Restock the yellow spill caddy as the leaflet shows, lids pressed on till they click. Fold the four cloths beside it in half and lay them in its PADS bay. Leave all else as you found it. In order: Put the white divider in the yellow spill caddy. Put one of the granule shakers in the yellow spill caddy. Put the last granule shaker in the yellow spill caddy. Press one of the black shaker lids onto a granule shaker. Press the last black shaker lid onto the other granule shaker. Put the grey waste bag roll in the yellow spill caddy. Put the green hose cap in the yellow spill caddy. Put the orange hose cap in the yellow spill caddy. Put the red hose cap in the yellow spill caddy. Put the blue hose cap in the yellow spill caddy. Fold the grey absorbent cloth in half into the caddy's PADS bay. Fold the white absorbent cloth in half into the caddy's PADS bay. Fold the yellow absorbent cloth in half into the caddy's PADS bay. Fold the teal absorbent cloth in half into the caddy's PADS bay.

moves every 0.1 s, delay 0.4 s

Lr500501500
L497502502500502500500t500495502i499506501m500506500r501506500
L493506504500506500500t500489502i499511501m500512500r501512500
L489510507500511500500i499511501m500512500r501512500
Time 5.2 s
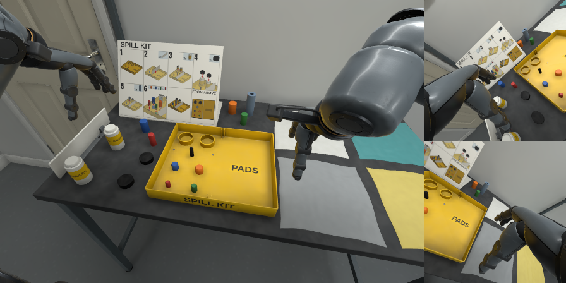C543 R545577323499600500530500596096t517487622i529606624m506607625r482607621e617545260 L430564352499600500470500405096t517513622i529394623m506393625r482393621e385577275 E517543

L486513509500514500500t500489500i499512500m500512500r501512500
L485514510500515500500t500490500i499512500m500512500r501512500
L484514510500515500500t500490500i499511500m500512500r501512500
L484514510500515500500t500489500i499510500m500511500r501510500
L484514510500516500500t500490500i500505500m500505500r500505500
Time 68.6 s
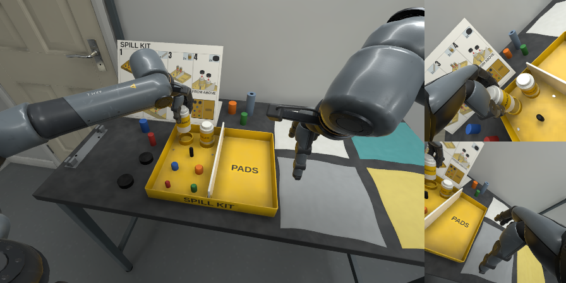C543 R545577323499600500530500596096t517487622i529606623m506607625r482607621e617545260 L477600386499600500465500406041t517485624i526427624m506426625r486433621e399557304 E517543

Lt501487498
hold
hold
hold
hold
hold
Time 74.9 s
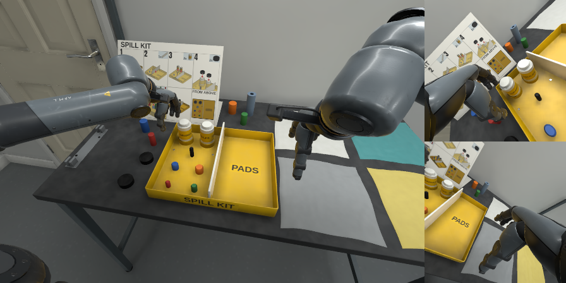C543 R545576323499600500530500596096t517487622i529606623m506607625r482607621e617545260 L464599377500600501466501406060t517492623i527415625m506415624r484415621e389549292 E517543

L477504483
L482510487
L489518492
L495526497
L498530500
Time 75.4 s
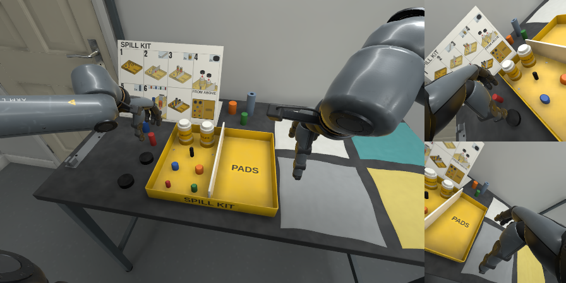C543 R545576323499600500530500596096t517487622i529606623m506607625r482607621e617545260 L451600367500600500466500406060t517492623i527415625m506415624r484415621e386528276 E517543

L499532500
L500530500
L500523500
L500515500
L500508500
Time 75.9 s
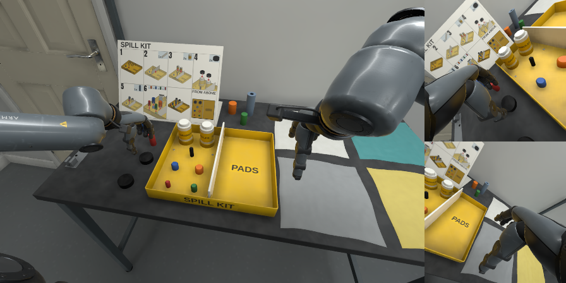C543 R545576323499600500530500596096t517487622i529606623m506607625r482607621e617545260 L445610363500600500466500406060t517492623i527415625m506415624r484415621e386525274 E517543

hold
hold
hold
L500500500
L500502500
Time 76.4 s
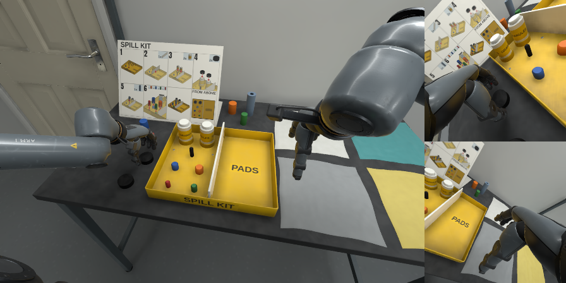C543 R545576323499600500530500596096t517487622i529606623m506607625r482607621e617545260 L445622363500600500466500406060t517492623i527415625m506415624r484415621e384534277 E517543

L500504500
L500505499
L499504499
L499504500
L500504500
L500504500
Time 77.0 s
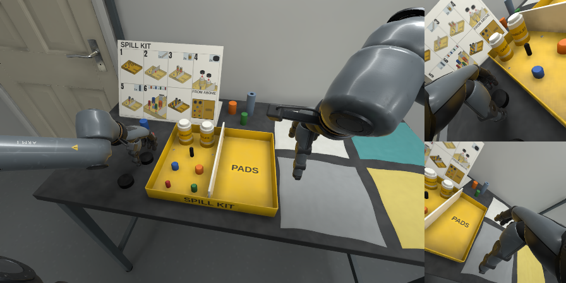C543 R545576323499600500530500596096t517487622i529606623m506607625r482607621e617545260 L445623363500600500466500406060t517492623i527415625m506415624r484415621e384535278 E517543

L500503500
L500502500
L500502500
L500503500
L500503500
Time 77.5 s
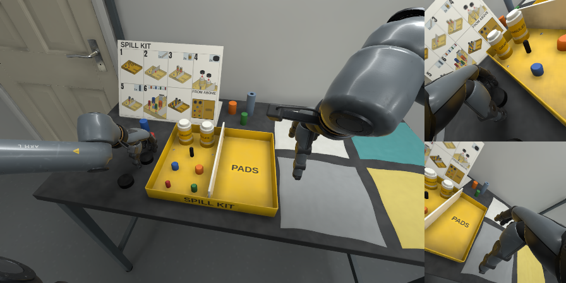C543 R545576323499600500530500596096t517487622i529606623m506607625r482607621e617545260 L445625363500600500466500406060t517492623i527415625m506415624r484415621e384536278 E517543

L500502499
L500500500
L500500500
hold
hold
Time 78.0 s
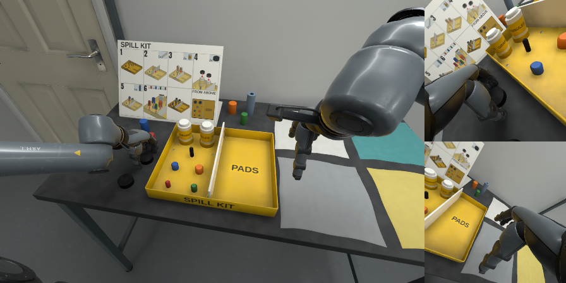C543 R545576323499600500530500596096t517487622i529606623m506607625r482607621e617545260 L445626363500600500466500406060t517491623i527415625m506415624r484415621e384538278 E517543

hold
Lt500501500
hold
L500499499t499501501
hold
L500499500
Lt500499500
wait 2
Li500503500m500503500r500503500
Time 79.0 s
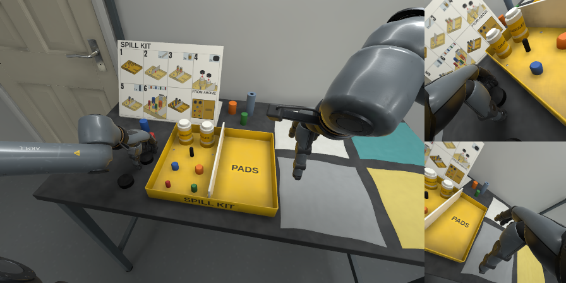C543 R545576323499600500530500596096t517487622i529606623m506607625r482607621e617545260 L445626363500600500466500406061t516492624i527415625m506415624r484415621e384537278 E517543

Lt500494499i499509500m500509500r501509500
Lt500490499i499510500m500510500r501506500
Lt500491500i500505500m500505500r500505500
Lt500496500i500503500m500503500r500504500
Lt500501500i500501500m500500501r500505500
Lt501495499i500505499m500502499r501507500
Lt501487498i499508499m500504499
Lt502483497i499510498m500505498
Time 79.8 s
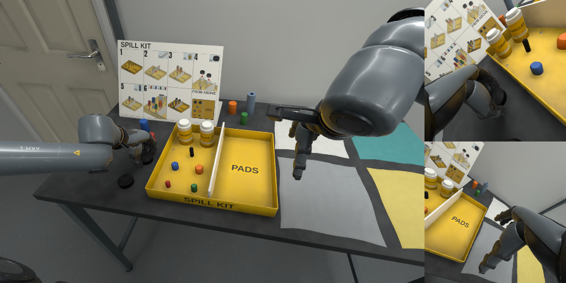C543 R545576323499600500530500596096t517487622i529606623m506607625r482607621e617545260 L445626363500600500466500406043t516484623i526424625m506424624r485422621e384537278 E517543

Lm500504499
Lt501484497i499511498m500506499r500502500
Lt501486498
Lt501488499i499509499
Lt502487498i499509499
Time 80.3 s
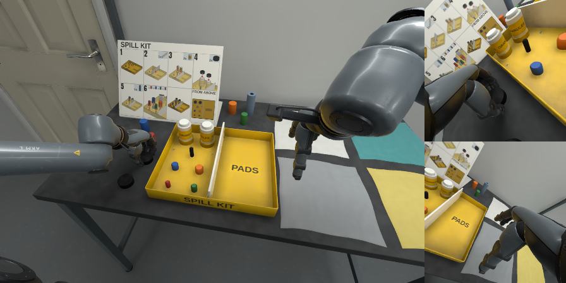C543 R545576323499600500530500596096t517487622i529606623m506607625r482607621e617545260 L445626363500600500466500406039t517481623i526426625m506425624r485430621e384537278 E517543

Lt502483497i499510498
Li499511498
Lt502481496i499512498m500507499r500502500
hold
hold
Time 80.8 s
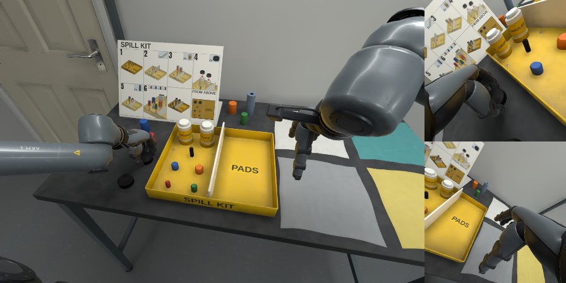C543 R545576323499600500530500596096t517487622i529606623m506607625r482607621e617545260 L445626363500600500466500406039t516481624i526426625m506426624r485432621e384537278 E517543

L500499500
L500492500t502483497
L500483500
L501475500t502485497i499511498
L501471499i499510498m500506498
L502469499t502486498i499509498
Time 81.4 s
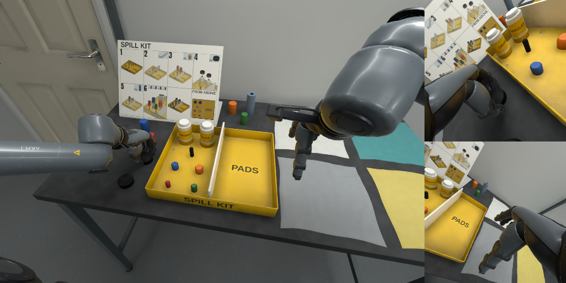C543 R545576323499600500530500596096t517487622i529606623m506607625r482607621e617545260 L445626363500600500466500406038t516481623i526426625m506426625r486433621e384537278 E517543

L504471501t502487498m500505499
L511476503t502486498
L518481505t502484497i499509498
L524485507i499510498
L526487508
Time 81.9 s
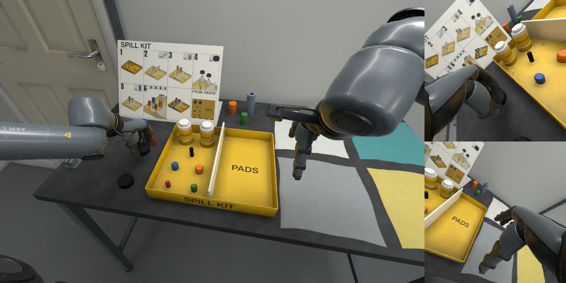C543 R545576323499600500530500596096t517487622i529606623m506607625r482607621e617545260 L445612363500600500466500406039t516482623i526427625m506426625r486433621e386526275 E517543

L527488508
L527488508
L527487508
L527487508
L528490509
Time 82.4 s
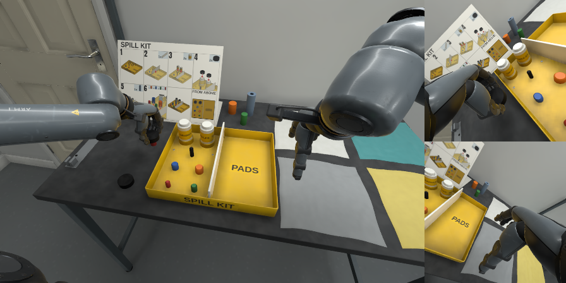C543 R545576323499600500530500596096t517487622i529606623m506607625r482607621e617545260 L455602366500600500466500406039t516482623i526427625m506426625r486433621e385533279 E517543

L528494510
L527497512
L527499513
L528500513500500499500
L528501513
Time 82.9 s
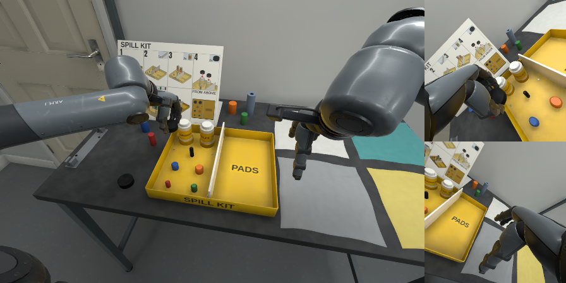C543 R545576323499600500530500596096t517487622i529606623m506607625r482607621e617545260 L470596371500600500466500406039t516482623i526427625m506426625r486433621e389550292 E517543

L528501513
L527501513
L523505511
L517511508
L509512504
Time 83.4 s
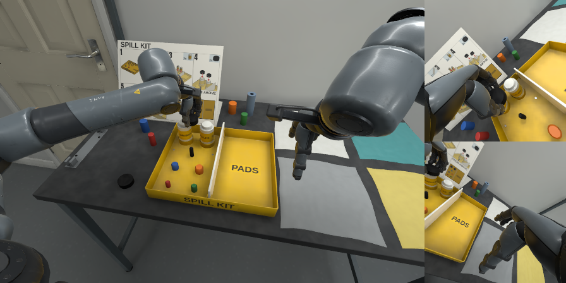C543 R545576323499600500530500596096t517487622i529606623m506607625r482607621e617545260 L486595378500600500466500406039t516482623i526427625m506426625r486433621e401561306 E517543

L502511501
L499507499
hold
hold
hold
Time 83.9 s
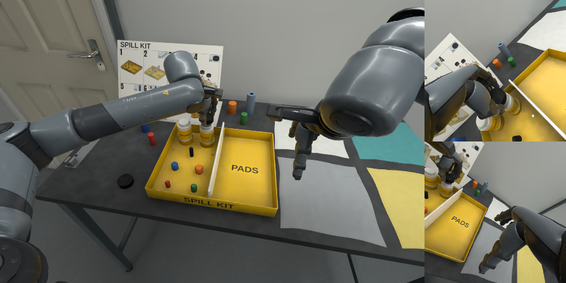C543 R545577323499600500530500596096t517487622i529606623m506607625r482607621e617545260 L497599383500600500466500406039t516482623i526427625m506426625r486433621e411566312 E517543

L500501500
L500502500
L500503500
L500503500
L500503500
L500502500
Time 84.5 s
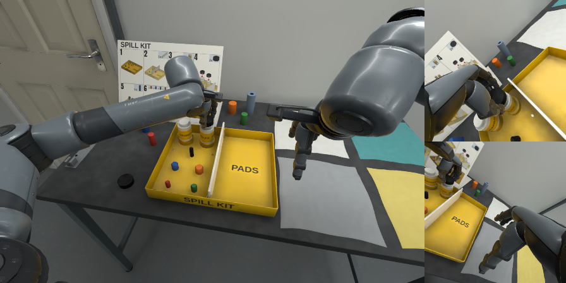C543 R545577323499600500530500596096t517487622i529606623m506607625r482607621e617545260 L497601383500600500466500406039t516482623i526427625m506426625r486433621e411566312 E517543

L500502500
L500502500
L500502499
L500502499
L500502500
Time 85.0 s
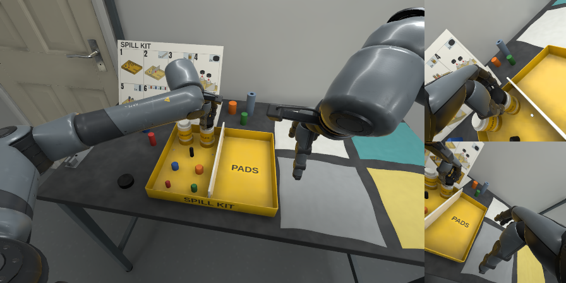C543 R545577323499600500530500596096t517487622i529606623m506607625r482607621e617545260 L497603383500600500466500406039t516482623i526427625m506426625r486433621e411567312 E517543

L500502500
L500502500
L500502500e500497501
L500503500
hold
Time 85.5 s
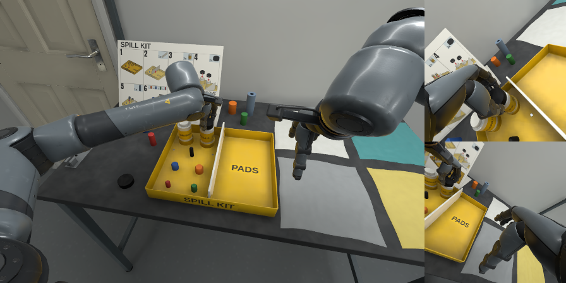C543 R545576323499600500530500596096t517487622i529606623m506607625r482607621e617545260 L497604383500600500466500406039t516482623i526427625m506426625r486433621e411568312 E517543

L500503499
L500504499
L500500500m500506498
hold
hold
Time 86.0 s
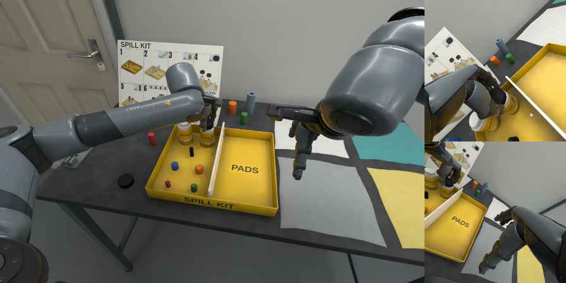C543 R545576323499600500530500596096t517487622i529606623m506607625r482607621e617545260 L497605383500600500466500406039t516481623i526427625m506426625r486433621e411567312 E517543

hold
hold
hold
Lt502482496i499511498m500507498
Lt503474494i499515497m500509498
Lt503473493i499516496
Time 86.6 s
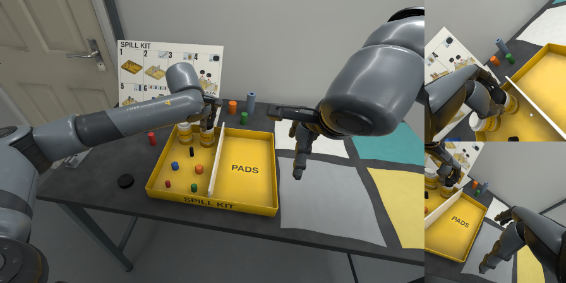C543 R545576323499600500530500596096t517487622i529606623m506607625r482607621e617545260 L497605383500600500466500406038t516481623i526427625m506426625r486433621e411567312 E517543

Lm500510497
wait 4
L500502500
L500505500
L500506500
L500507500
L500508500
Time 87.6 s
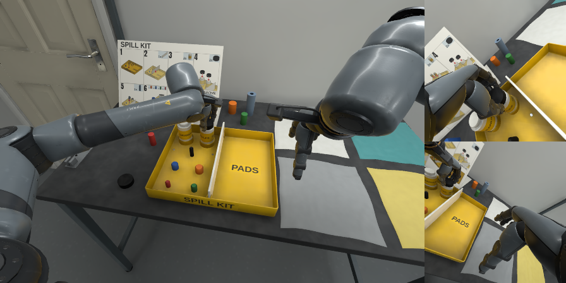C543 R545576323499600500530500596096t517487622i529606623m506607625r482607621e617545260 L497605383500600500466500406038t516481623i526427625m506426625r486433621e411567312 E517543

L500509500
L500510500
hold
hold
hold
L499511500
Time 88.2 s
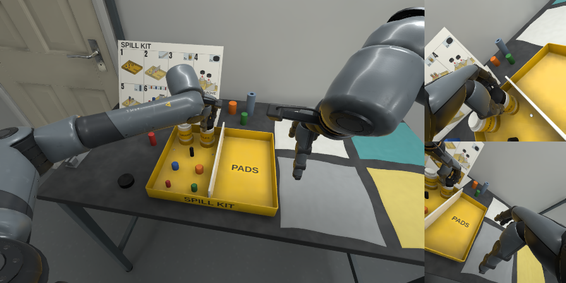C543 R545576323499600500530500596096t517487622i529606623m506607625r482607621e617545260 L497605384501600501466502406037t516481623i526427624m506427624r486433621e411568312 E517543

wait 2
L500511500
L500513500
L499515500
L499515500
L500515500
L500516500
hold
L499516500
L499517500
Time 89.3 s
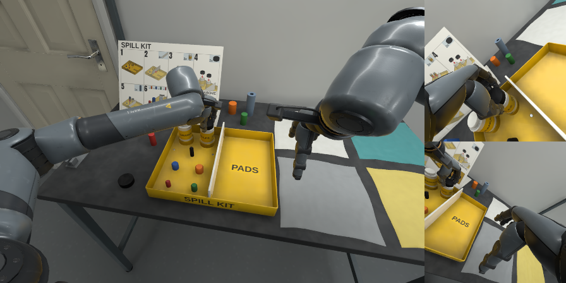C543 R545576323499600500530500596096t517487622i529606624m506607625r482607621e617546261 L497606384501600502465502406037t515481623i526428624m506427624r486433621e411568312 E517543

hold
L499516500
L499516500
hold
hold
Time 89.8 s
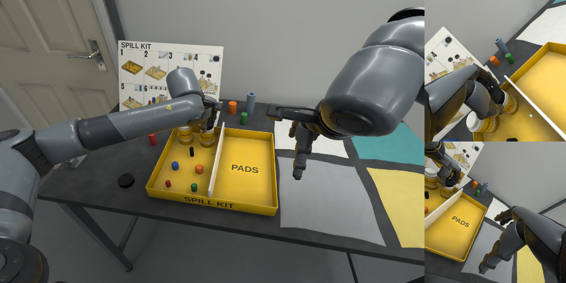C543 R545576323499600500530500596096t517487622i529606623m506607625r482607621e617546261 L497607384501600502465502406037t515481623i526428624m506427624r486433621e411569312 E517543

L500507501499500501500
L499510500498500501500
hold
L499508499
L499506500
L499505500
L499504500
hold
